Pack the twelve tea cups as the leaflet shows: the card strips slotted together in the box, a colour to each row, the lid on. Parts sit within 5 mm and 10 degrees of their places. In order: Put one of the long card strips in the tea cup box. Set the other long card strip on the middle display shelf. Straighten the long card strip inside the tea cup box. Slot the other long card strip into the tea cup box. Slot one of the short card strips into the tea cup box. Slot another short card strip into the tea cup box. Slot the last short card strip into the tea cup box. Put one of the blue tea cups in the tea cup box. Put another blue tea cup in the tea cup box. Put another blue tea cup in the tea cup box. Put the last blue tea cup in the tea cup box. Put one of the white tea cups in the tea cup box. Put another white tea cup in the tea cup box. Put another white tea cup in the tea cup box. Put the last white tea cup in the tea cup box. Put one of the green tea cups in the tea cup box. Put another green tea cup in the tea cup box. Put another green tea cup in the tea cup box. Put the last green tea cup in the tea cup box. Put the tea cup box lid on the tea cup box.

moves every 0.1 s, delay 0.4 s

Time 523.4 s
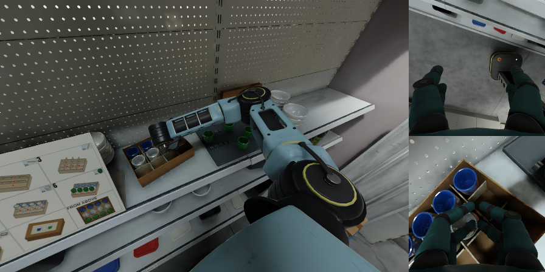C543 R460620362491581559598519490006t518489631i519511631m481507629r481493629e538555340 L370606208500600500574500567112t519566631i519434631m481434631r481566631e407564142 E458543

Rm500495501r500501501
Rm500492501
R502500500m500491500r500502501
Rm500497499r500501501
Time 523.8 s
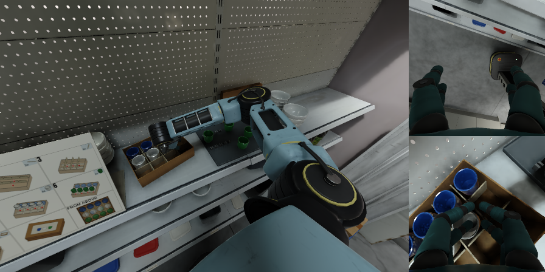C543 R460620362491581559598519490006t518489631i519511631m481515630r481485628e538555340 L370606208500600500574500567112t519566631i519434631m481434631r481566631e407564142 E458543

Rm500501499
Rm500503499
Rm500503500
hold
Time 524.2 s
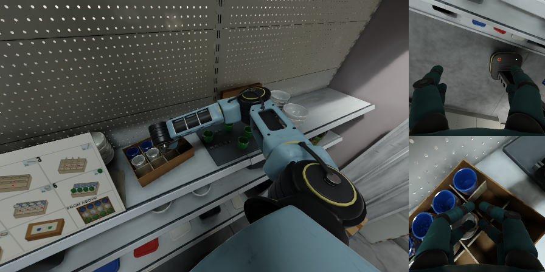C543 R460620362491581558598519490006t518489631i519511631m481508631r481486629e538555340 L370606208500600500574500567112t519566631i519434631m481434631r481566631e407564142 E458543

hold
R501488499t500497500i500503500m500504501r500499501
R502476500500499500500
R506461501500497499500
R512452502500495498500
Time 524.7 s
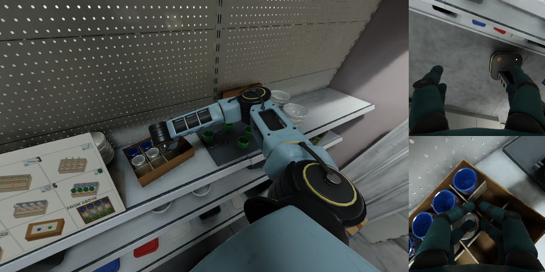C543 R460620362491581559598519490006t518489631i519511631m481511630r481486630e538555340 L370606208500600500574500567112t519566631i519434631m481434631r481566631e407564142 E458543

R528452505500493496500
R545459509499491495500
R560472513499490495500
R569484514499489495500
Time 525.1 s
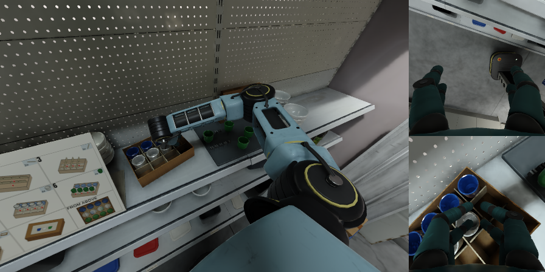C543 R460614362490581558598518491011t518486631i519514631m481514631r481485631e540553340 L370606208500600500574500567112t519566631i519434631m481434631r481566631e407564142 E458543

R573493515500489495500
R574498514500489494500
R574500515500490494500
R574500514500490494500
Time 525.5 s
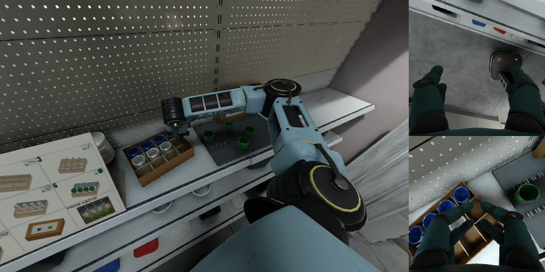C543 R474601365488581557599514501012t518486631i519514631m481514631r481485631e554549339 L370606208500600500574500567112t519566631i519434631m481434631r481566631e407564142 E458543

R574500514501489494500
R574500514501489494500e552520447
R574500514501489494500
R573500514501490495500
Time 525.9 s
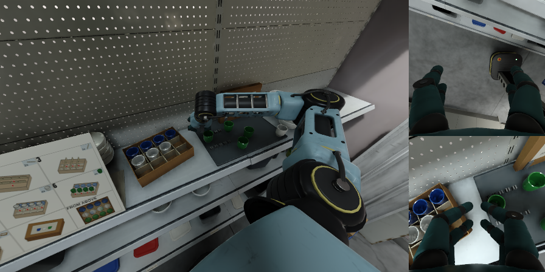C543 R496600370486582555599508513012t518486631i519514631m481514631r481485631e577552330 L370606208500600500574500567112t519566631i519434631m481434631r481566631e407564142 E458543

R573501514501489495500
R573500514502489495500e525516449
R574500514502489495500e519513454
R574500513502489495500e515511458
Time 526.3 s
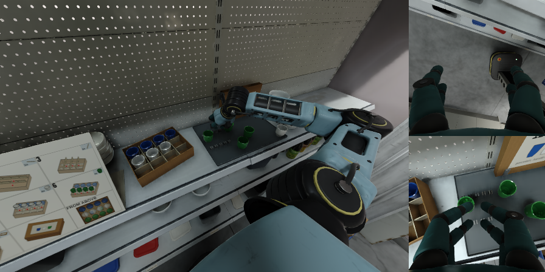C543 R519599375484583554597503525012t518486631i519514631m481514631r481485631e595558314 L370605208500600500574500567112t519566631i519434631m481434631r481566631e406564142 E458543

R574500513503489495500e511509463
R574500514503489495500e508508469
R574500514503490495500e505507476
R573500514503489495500e503506483
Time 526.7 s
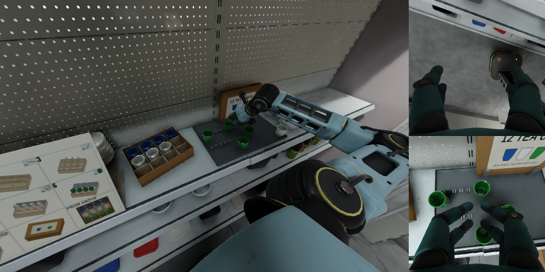C543 R541600380481583553593498537012t518486631i519514631m481514631r481485631e604563298 L370606208500600500574500567112t519566631i519434631m481434631r481566631e406564142 E458543

R573500514503489495500e501505491
R573501514503489495500e500505496
R572503514504489495500e499505501
R568508513504490496500e498505505
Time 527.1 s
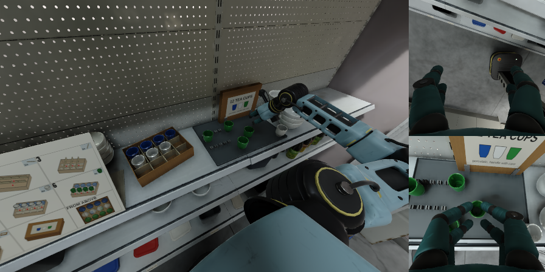C543 R564600385479582553588492548012t518486631i519514631m481514631r481485631e606566287 L370606208500600500574500567112t519566631i519434631m481434631r481566631e406564143 E458543

R555518510503491496500
R540527507503493497500
R523530504
R512528501501498498500
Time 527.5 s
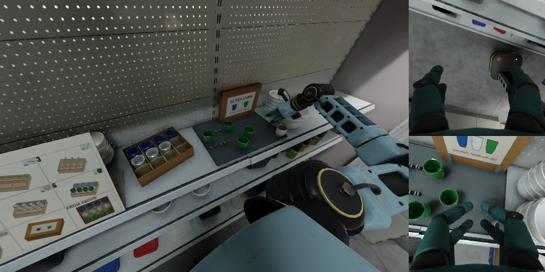C543 R587600390476581553580486558012t518486631i519514631m481514631r481485631e607567285 L370605208500600500574500567112t519566631i519434631m481434631r481566631e406564142 E458543

R504519500
R501510499
hold
hold
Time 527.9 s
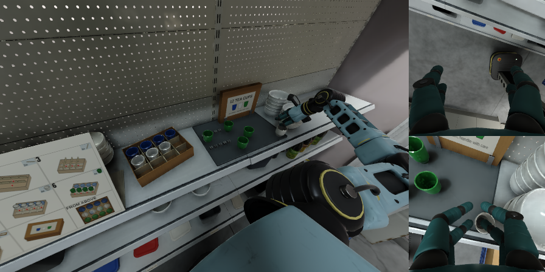C543 R599608392473580553576483563012t518486631i519514631m481514631r481485631e606569287 L370605208500600500574500567112t519566631i519434631m481434631r481566631e406564142 E458543

hold
hold
hold
hold
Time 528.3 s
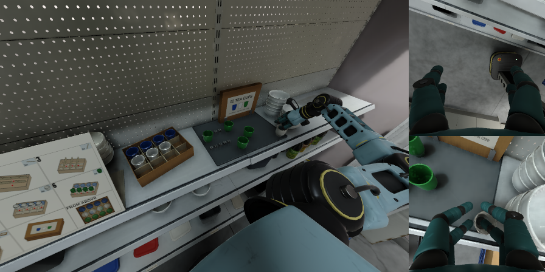C543 R600612392474581553575482563012t518486631i519514631m481514631r481485631e606570287 L370605208500600500574500567112t519566631i519434631m481434631r481566631e406564142 E458543

R499500498
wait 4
R500509499
R500518499e498508500
R500523499
R500521500501500500500
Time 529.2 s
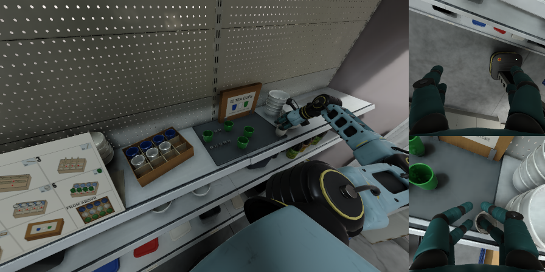C543 R600612392474581553575482563012t518486631i519514631m481514631r481485631e606570287 L370605208500600500574500567112t519566631i519434631m481434631r481566631e406564142 E458543

R500514500
hold
hold
hold
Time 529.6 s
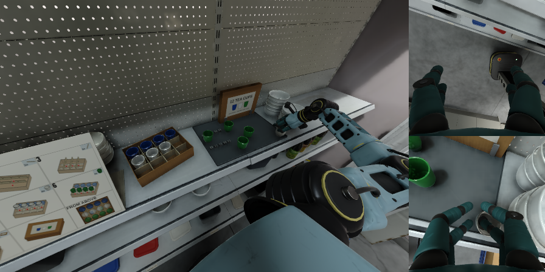C543 R600617392474581553575482563012t518486631i519514631m481514631r481485631e605571287 L370605208500600500574500567112t519566631i519434631m481434631r481566631e406564142 E458543

R500500499
hold
Rt500503500i500497500m500492499r500508499
Rm500487496r500513496
Rr500512496
Rm500492496r500509496
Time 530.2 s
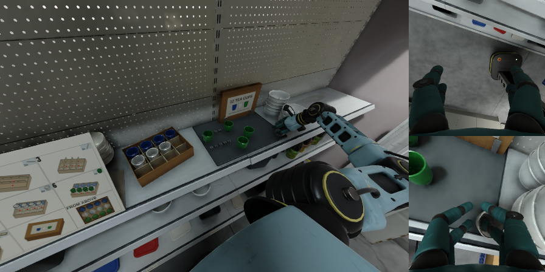C543 R600620392474580554575482563012t518486631i519514631m481514631r481485631e605573287 L370606208500600500574500567112t519566631i519434631m481434631r481566631e406564142 E458543

Rm500487493r500514493
Rm500484491
Rm500484491r500514493
Rm500484491
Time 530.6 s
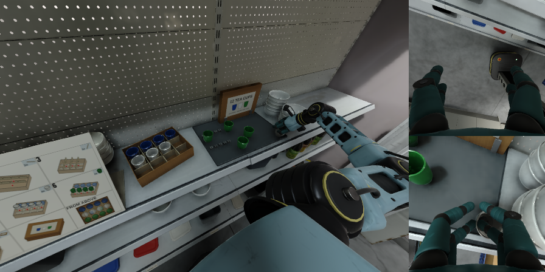C543 R600620392474580554575482563007t518489631i519512631m481508630r481492630e605573286 L370606208500600500574500567112t519566631i519434631m481434631r481566631e406564142 E458543

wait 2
R500490499
R500480499
R499466499
R497455499500499500500e502490501
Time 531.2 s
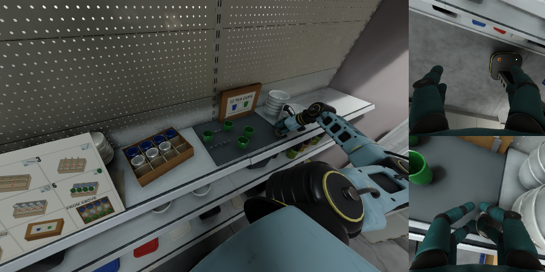C543 R600620392474580554575482563006t518489631i519511631m481507629r481493629e605573286 L370606208500600500574500567112t519566631i519434631m481434631r481566631e406564142 E458543

R486448496500496500500e502490501
R473447494500493500500e502490501
R456457491500491500500e502492499
R443471488500490500500e501496499
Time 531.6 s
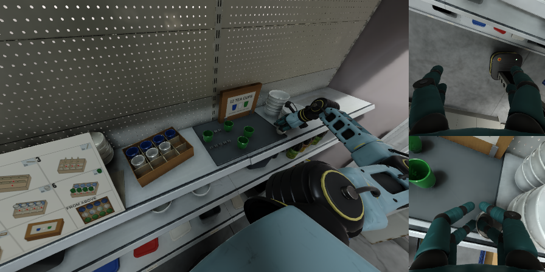C543 R599614392474580554575482563006t518489631i519511631m481507629r481493629e605571286 L370605208500600500574500567112t519566631i519434631m481434631r481566631e406564142 E458543

R434484486500489500500e500498501
R430493485500488500500e500499501
R428497485500488500500e499499505
R427499484500488501500e498498509
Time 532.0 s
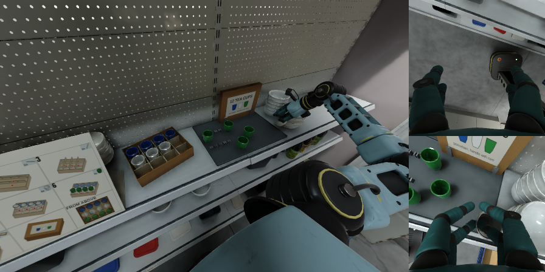C543 R590598390471580552571482568006t518489631i519511631m481507629r481493629e606568286 L370605208500600500574500567112t519566631i519434631m481434631r481566631e406564142 E458543

R427500484500488501500e497496513
R427500484500488501500e496494517
R427500484500488501500e495494520
R427500484500489501500e492493526
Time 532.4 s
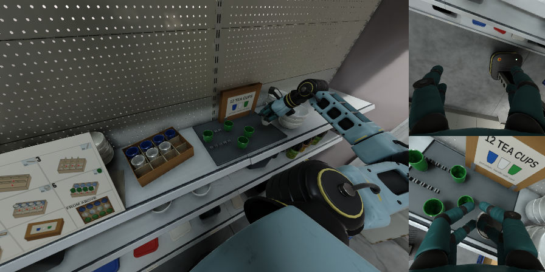C543 R569596386465581548562481576006t518489631i519511631m481507629r481493629e606567287 L370605208500600500574500567112t519566631i519434631m481434631r481566631e406564142 E458543

R427500484500489501500e491493528
R427500485500488501500e487491534
R427500484500488501500
R427500484500488501500
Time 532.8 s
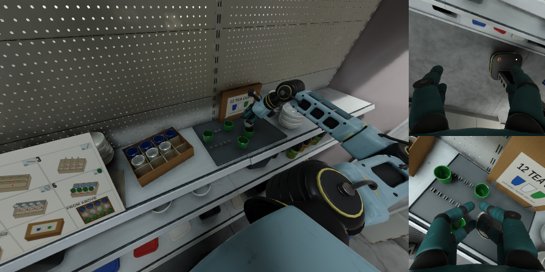C543 R546596381460580544552481583006t518489631i519511631m481507629r481493629e605566291 L370606208500600500574500567112t519566631i519434631m481434631r481566631e406564142 E458543

R427499484500488500500
R427499484500488501500
R427499484500489501500
R427500484500489501500
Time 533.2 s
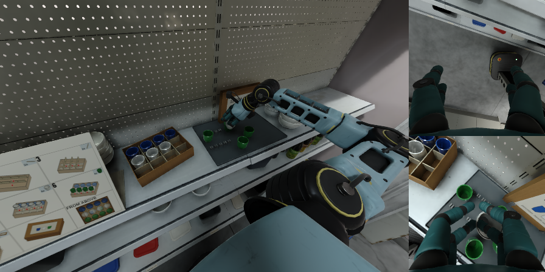C543 R523596377455580538542481589006t518489631i519511631m481507629r481493629e602563301 L370605208500600500574500567112t519566631i519434631m481434631r481566631e406564142 E458543

R427499484500489501500
R428499484500488501500
R428500485500488501500e450483537
R430502485500489501500
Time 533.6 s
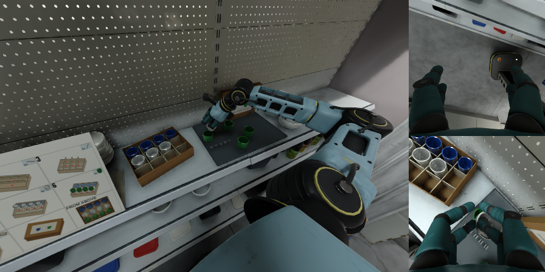C543 R500595372450581532531482593006t518489631i519511631m481507629r481493629e594558314 L370605208500600500574500567112t519566631i519434631m481434631r481566631e406564142 E458543

R438507487501490501500
R449513488501492500500
R467518492
R482520495
